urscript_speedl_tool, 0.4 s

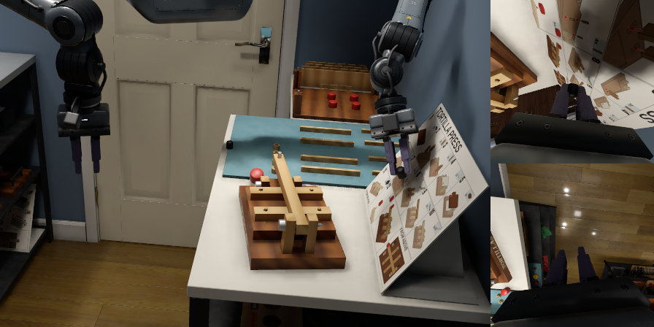R -282 556 1070, 0 100 0, -98 0 -21, 24. L 366 575 1163, 16 82 -55, 89 -37 -29, 19. Base. Camera 759, 2 45 89, 100 -5 0

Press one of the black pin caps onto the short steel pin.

speedl(in_tool([0.000, 0.000, 0.000, 0.00, 0.00, 0.00]), a=5) # right
rq_move(191) # right
speedl(in_tool([-0.018, -0.018, 0.013, 0.19, -0.01, 0.71]), a=5) # left
rq_move(254) # left
set_base([0.000, 0.000, 0.000])
